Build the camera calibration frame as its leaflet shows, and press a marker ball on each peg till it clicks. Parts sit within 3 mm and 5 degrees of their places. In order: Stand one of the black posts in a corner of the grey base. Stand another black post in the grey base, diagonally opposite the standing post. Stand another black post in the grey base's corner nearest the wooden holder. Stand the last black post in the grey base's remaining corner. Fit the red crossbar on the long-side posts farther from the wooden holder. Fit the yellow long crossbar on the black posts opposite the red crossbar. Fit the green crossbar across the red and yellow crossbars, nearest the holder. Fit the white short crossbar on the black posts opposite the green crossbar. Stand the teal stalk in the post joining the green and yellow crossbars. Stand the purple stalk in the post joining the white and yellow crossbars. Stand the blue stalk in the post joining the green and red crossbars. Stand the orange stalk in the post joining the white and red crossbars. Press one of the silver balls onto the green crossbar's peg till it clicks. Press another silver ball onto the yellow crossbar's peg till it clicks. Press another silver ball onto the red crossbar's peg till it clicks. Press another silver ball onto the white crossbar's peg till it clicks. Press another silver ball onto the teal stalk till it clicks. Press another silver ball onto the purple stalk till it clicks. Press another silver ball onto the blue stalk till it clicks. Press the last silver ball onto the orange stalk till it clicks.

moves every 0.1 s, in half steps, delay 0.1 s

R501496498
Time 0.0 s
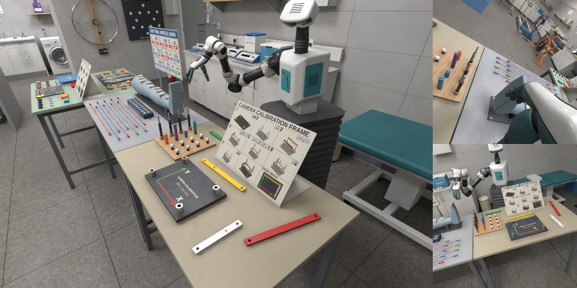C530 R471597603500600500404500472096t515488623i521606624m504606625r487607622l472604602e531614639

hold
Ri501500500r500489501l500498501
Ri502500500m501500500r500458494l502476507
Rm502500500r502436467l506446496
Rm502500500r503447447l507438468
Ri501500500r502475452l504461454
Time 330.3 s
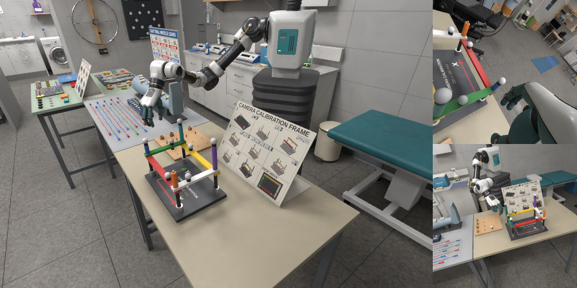C530 R431606487499600500458500409051t515514624i524580625m506580625r490540566l479539560e487584565

R524566583
R522578573
R519588559
R515592552
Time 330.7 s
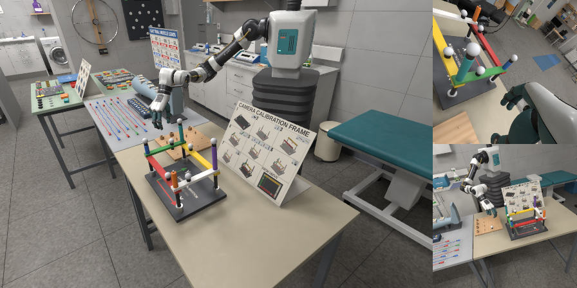C530 R435620503500600500458500409051t515514624i524580625m506580625r490540566l479539560e485581591

R513592544
R511586536502500500500
R509570527
R506554517
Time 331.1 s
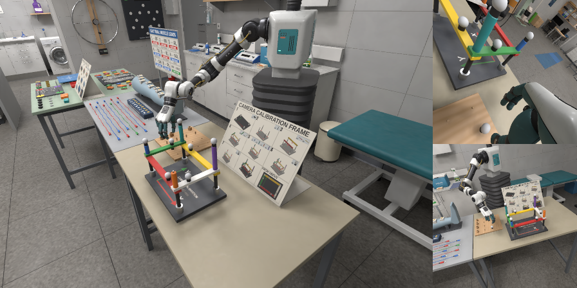C530 R437638511500600501458501409051t515514624i524580625m506580625r490540566l479539560e490583600

R504538507
R504528501
hold
R502504500
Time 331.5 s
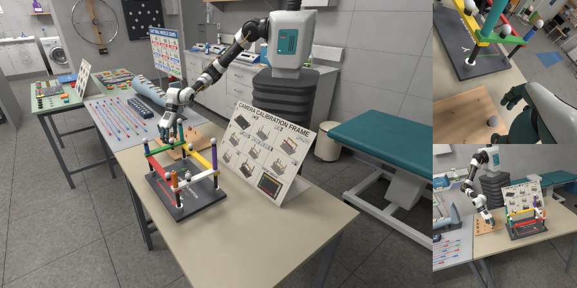C530 R437645513500600501458501409051t515514624i524580625m506580625r490540566l479539560e494587599

hold
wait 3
R501496498
R501496496
hold
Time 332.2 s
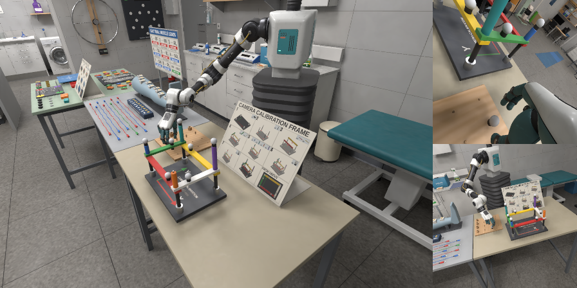C530 R437646513500600501458501409051t515514624i524580625m506580625r490540566l479539560e494588599

hold
hold
R500510500498500500500t500512500i500488500m500488500
R500522500
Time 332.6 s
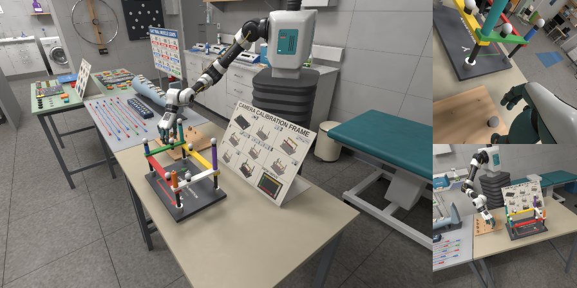C530 R437646512500600501458501409051t515514624i524580625m506579625r490540566l479539560e494588598

R502532500t500512500i500488500m500487500
R501530498t500510500i500494500
R504524499t500508500i500495500m500494500
R502512500t500502500i500495500
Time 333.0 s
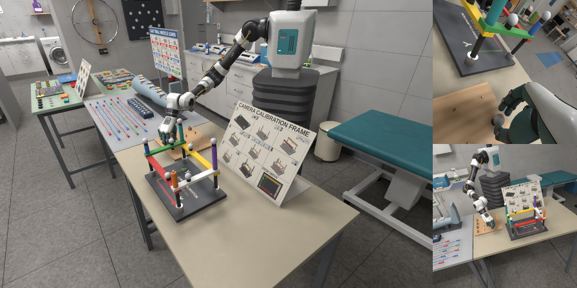C530 R437652512500600500458500409023t515528624i524566626m506565626r490540566l479539560e496591596

R502504500t500503500i500496500
Rt500504499i500497499m500498499r500500499l500500499
Rt501513496i499495498m500495497r500500497l500500497
Rt502518494i499493497m500492496
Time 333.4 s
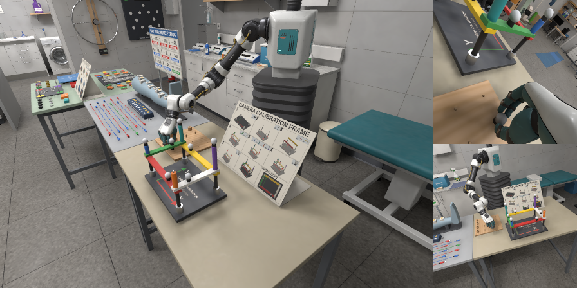C530 R437653512500600500458500409018t515530624i524563625m506562625r490540566l479539559e497592595

Rt501515495m500494497r500500497
Rt501516495i499492497m500492497r500500497l501501498
Ri498491498l501501498
R501490498t501512496i499494498m500494498r500500497l501501498
R501480498t501509498i499495499m500496499r500500497l500500498
